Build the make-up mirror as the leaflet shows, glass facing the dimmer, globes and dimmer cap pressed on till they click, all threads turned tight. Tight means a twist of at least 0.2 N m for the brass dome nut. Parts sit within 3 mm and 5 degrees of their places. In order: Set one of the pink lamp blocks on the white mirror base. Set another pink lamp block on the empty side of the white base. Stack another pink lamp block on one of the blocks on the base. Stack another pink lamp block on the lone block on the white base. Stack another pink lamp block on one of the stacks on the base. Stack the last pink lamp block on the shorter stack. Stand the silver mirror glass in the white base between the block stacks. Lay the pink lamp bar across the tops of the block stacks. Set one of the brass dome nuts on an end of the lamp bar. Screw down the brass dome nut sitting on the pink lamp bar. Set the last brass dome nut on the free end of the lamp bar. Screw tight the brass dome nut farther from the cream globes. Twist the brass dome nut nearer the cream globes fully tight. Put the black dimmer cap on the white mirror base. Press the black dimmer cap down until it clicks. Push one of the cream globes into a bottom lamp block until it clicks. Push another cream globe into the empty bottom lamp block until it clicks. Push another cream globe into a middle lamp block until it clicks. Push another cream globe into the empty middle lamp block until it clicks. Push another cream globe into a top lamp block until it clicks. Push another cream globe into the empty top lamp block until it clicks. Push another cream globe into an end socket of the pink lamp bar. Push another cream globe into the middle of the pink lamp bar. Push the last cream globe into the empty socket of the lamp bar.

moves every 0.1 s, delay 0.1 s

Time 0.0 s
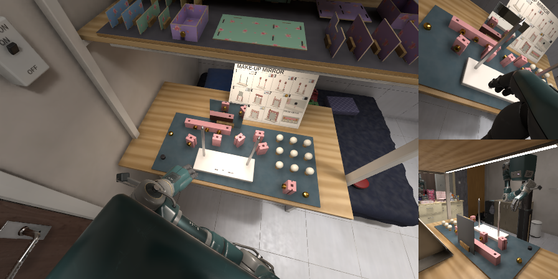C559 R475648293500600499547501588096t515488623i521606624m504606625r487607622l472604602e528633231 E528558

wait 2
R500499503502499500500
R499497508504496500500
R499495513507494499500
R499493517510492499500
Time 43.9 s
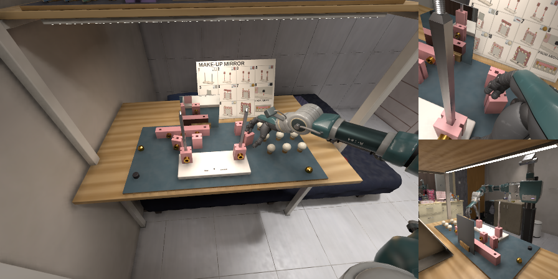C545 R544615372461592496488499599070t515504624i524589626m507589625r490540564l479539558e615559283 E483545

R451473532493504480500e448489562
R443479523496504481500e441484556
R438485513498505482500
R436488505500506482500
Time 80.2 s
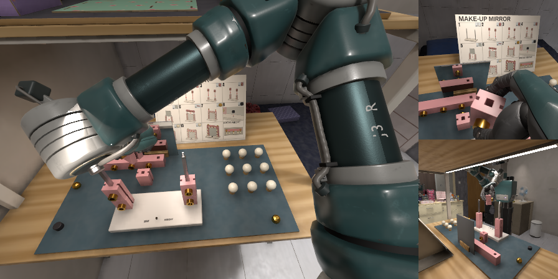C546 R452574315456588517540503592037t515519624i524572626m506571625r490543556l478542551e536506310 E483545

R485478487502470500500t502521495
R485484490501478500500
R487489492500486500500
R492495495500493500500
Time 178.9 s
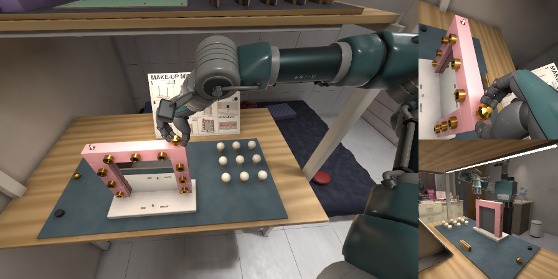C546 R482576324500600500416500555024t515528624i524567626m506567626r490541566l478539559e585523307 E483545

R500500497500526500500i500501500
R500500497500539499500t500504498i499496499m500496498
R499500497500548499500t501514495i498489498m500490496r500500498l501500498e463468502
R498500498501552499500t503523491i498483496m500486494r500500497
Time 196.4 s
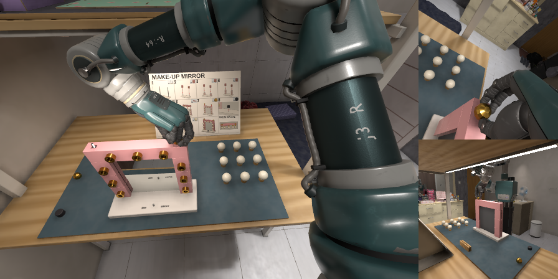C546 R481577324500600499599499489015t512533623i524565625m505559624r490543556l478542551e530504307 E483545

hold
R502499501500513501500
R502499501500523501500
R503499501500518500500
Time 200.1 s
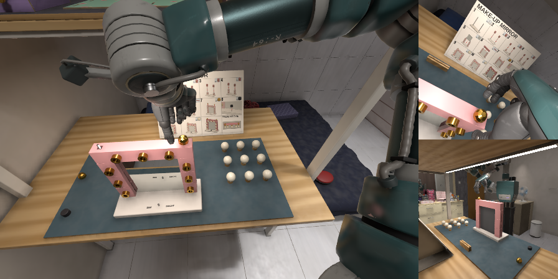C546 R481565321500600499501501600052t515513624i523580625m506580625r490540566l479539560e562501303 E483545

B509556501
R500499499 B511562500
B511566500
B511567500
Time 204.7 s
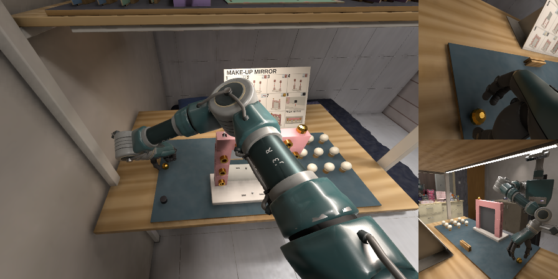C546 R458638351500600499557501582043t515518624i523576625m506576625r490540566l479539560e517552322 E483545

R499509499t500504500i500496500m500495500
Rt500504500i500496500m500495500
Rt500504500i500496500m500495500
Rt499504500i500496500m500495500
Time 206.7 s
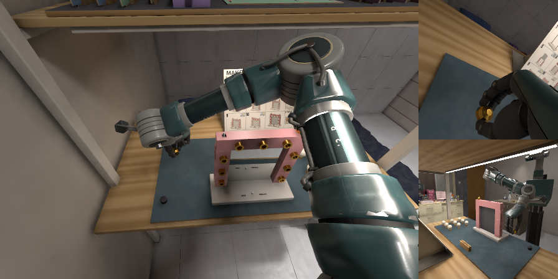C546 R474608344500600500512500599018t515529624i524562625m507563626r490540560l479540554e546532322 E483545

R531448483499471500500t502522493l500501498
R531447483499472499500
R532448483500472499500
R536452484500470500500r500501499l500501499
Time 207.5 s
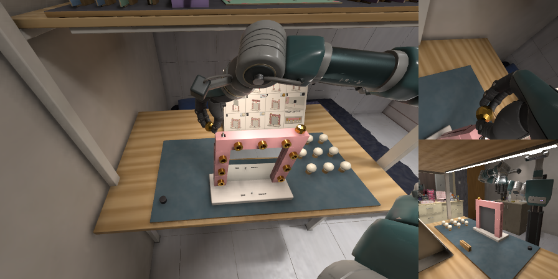C546 R505571332499600499434500575018t515529624i523562625m506562625r490542557l478541551e599530298 E483545

R518504497500489499500
R507506498500495499500
R501503499
hold
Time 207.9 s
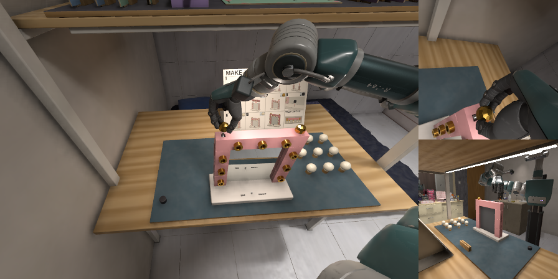C546 R512571332499600500424500565018t515529624i523562625m506562625r490542556l478542551e608537291 E483545

R500500499
hold
hold
R499502498e500498498
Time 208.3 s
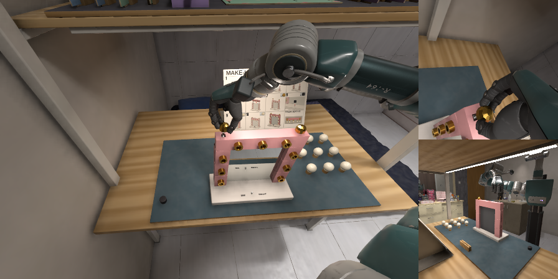C546 R512572332499600499424500565018t515529624i523562625m506562625r490542556l478542551e608537291 E483545

R498505498500501499500
R498505498
R499505498500501500500
R499504499t500518494i499492497m500489495r500501500
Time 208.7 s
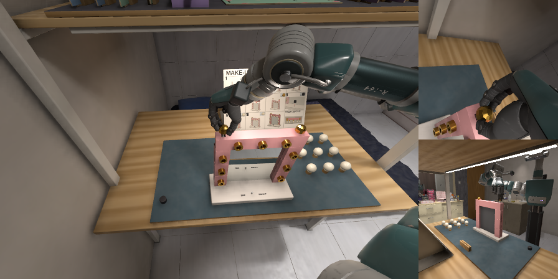C546 R512574332500600499425500566018t515529624i523562625m506562625r490542556l478542551e608537290 E483545

R500503499t500515496i499494498m500490496
R499502498
hold
hold
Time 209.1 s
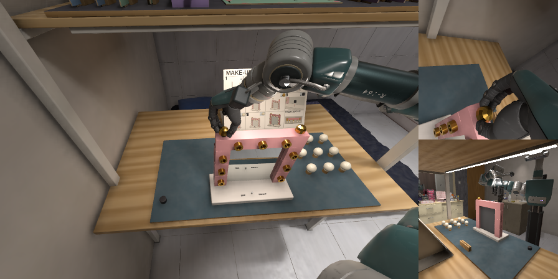C546 R512575332500600499425500566018t515529625i523562625m507562626r490543556l478542551e608537290 E483545

hold
R500501499
R500503499
hold
Rt501518495i499493498m499489496
Rt501520494i499492498m499488495
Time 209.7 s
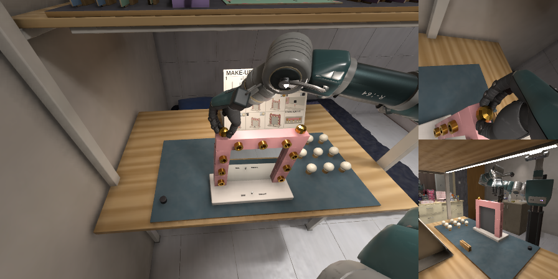C546 R512575332500600499425500566018t515529624i524562625m506563626r490543556l478542551e608537291 E483545

Rt501522493i499491497m499487494
R500501499500502500500
R500501498500513499500
R500500498500527499500i498491497
R500500498500540499500
R500501498500548500500e476473516
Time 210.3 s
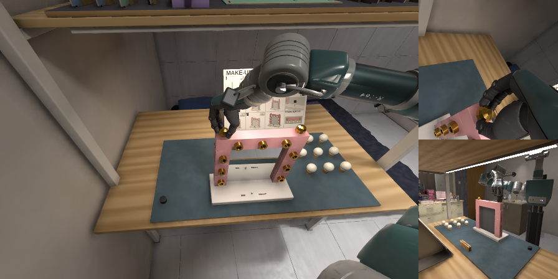C546 R512575332500600499444501583018t515529624i524562625m506563625r490543556l478542551e605534293 E483545

R499501498500551500500
R499500499500552499500
R500500499500553499500e453467523
R500500499500553499500
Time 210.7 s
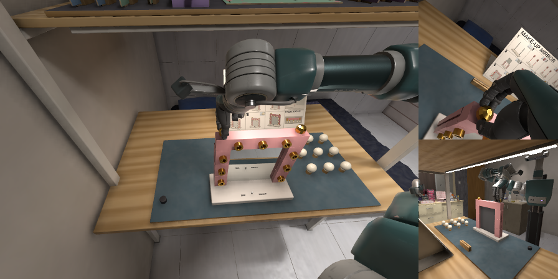C546 R512575332499600499505501600018t514529624i524562625m506563625r490543556l478542551e594523300 E483545

R500500500500552499500t502519494i499492497m500488495e452471514
R500501500500551499500t501515496i499494498m500490496e451466505
R500500500501552499500t501517495m500490496e455470501
R501500500501551500500t502519494i498494498m499489496
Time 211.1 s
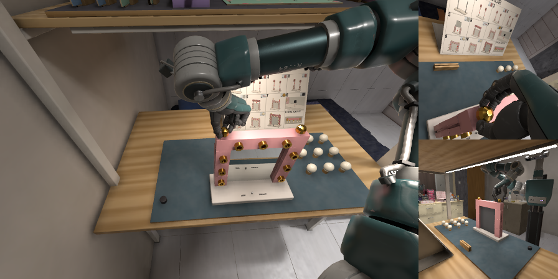C546 R512576332500600499572501570018t514529625i524561624m507562625r490543556l478542551e574510305 E483545

R501500500500544500500t502517495m499490496e475495506
R502500500500534500500t503519494m499489495
R501500500501519500500t503522493i499493498m499488495
Rt504524492
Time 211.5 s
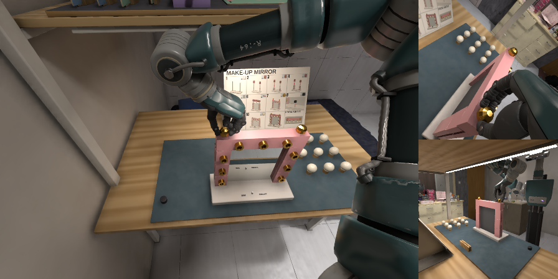C546 R513576332500600499600500509018t513528625i523561624m507562625r490543556l478542551e562506307 E483545

hold
Rt505523493
Rt503518495i499495498m500491496
R500500500500500500500t501506499i500498500m500497499
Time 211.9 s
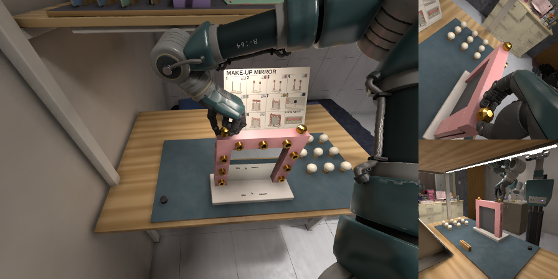C546 R513576332500600499600500507018t514528625i523560625m506562625r490543556l478542551e562506307 E483545

R500499500500498500500t500499500i500501500m500501500
R499493498500487500500t500499500
R498488496500473500500t500499500i500502500m500502500
R498489495501460500500t500499500i500503500m500502500e522498490
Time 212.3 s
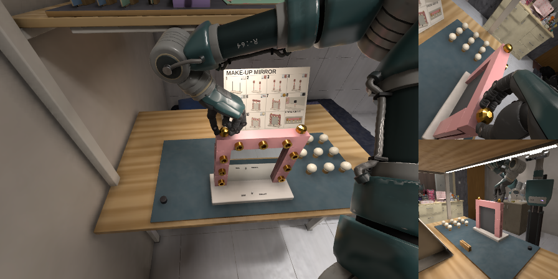C546 R513575332500600499599500513022t514525625i523561625m506563625r490543556l478542551e563505306 E483545

R498495495501452501500t500496499i500506500m500507500r500499501l500499501e531503489
R499499497500448500500t501497499i500506500r500500503e539510489
R500500498500448500500i500505501r500499504l501498505
R500500498500448500500t501500500i501503501r500499503l501499503
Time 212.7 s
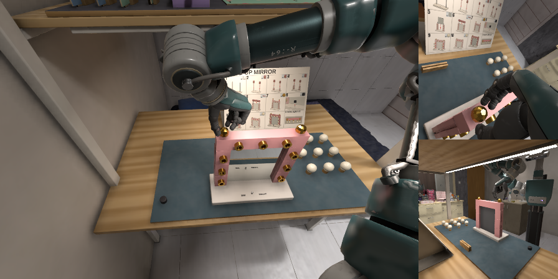C546 R512572331500600499564500577031t514522624i523567625m506569625r490543558l478541552e579509301 E483545

R500499498500448500500r500498506l501498506e552530483
R500499498500447500500i500501500
R500500498500447500500r500499505l500499504
R500503499500448500500r500500502e541541479
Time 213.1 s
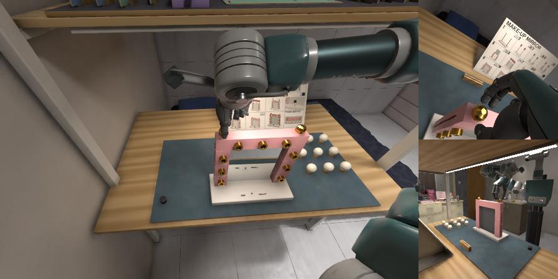C546 R512572331500600499493501600032t514523624i524570626m506570625r490541564l479539558e599523294 E483545

R500504500500449500500r500500502
R499507500500456500500r500500501l501500501
R499509501500466501500
R499507500500481501500
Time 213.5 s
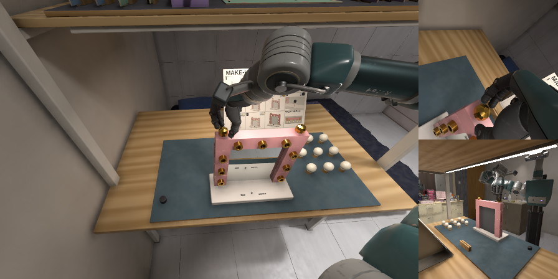C546 R512574331501600500436500577032t514523624i523570626m506570625r490540566l478539559e607533290 E483545

R499502499500493501500
R499499498
hold
Rt501503500i500497500m500497500
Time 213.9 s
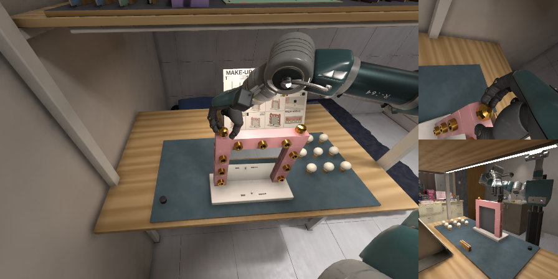C546 R512575332499600500424500565032t514523624i523570626m506570625r490540566l479539560e609536289 E483545

R499500499500502500500t501508500i500495500m500495500
R499499499500503500500t500510500i500495500m500495500
R499499499500503499500t500504500i500494500m500495500
R499499498500505499500i500499500m500498500
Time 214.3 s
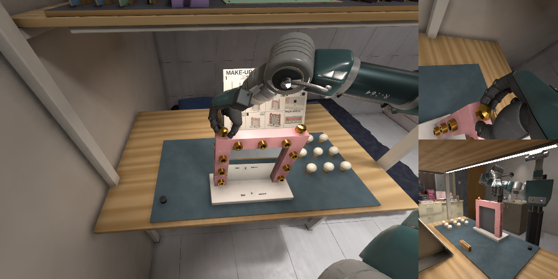C546 R512575332499600500426500567022t515529624i523567626m506566626r490540566l479539560e608535289 E483545

R500500498500514500500t501509497i499494498m500495498r500500499l500500499e498493499
R500500497500525500500t502520494i499490497m499491496r500500497l500500498
R500500497500538500500t503527490i498485495m499487494l501500497
R499499497500547500500r500500497
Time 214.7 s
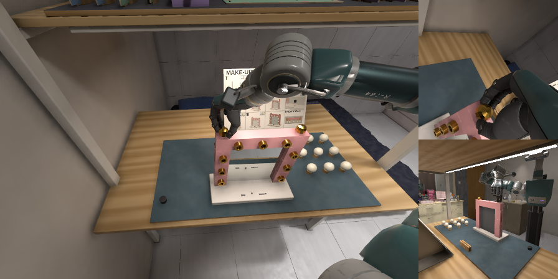C546 R512575331500600499446500584018t515532624i524566626m506564625r490540565l479539558e605530291 E483545

R498499498500551499500i497483494m500487494r500500497l501501497e464463521
R498499498500552499500m500487495r500500497
R498499499500552500500r500500497l500500498e452464520
R499499499500552500500t503522492i497485495m500490496r500500497l500500498
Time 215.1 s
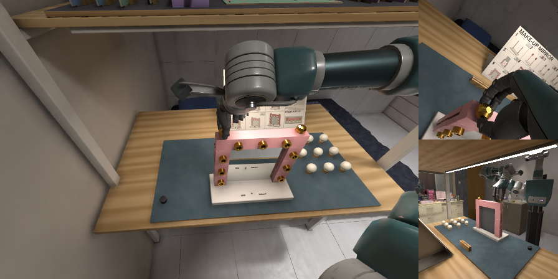C546 R512576331500600499516501599017t515532624i525565625m506563625r490540561l479540555e588515299 E483545

R499499500500552500500t504524490i497485495m500489495l500500498e452476516
R499499500500551500500t503523492i497486496m500490496r500501497l500501498
R499499500500551500500t503519493i497488496m500492497l500501498e460488511
R500499501500550500500t504522492i497487496m500491496r500501498e462484504
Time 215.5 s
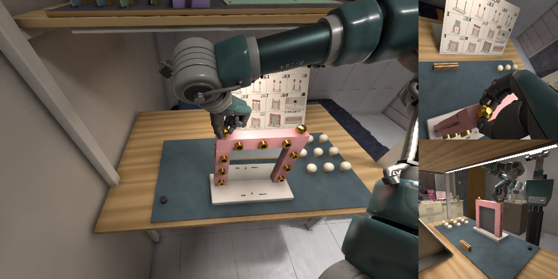C546 R512576331500600499572501569017t514531624i524564625m506563625r490540559l479540553e574509304 E483545

R501499501500544499500t505525490i497486495m500490495r500501498l500501499
R501499500500534500500t505527489i498486495l500501499e482494502
R501499500500519500500r499501499
Rm500490496r499502499
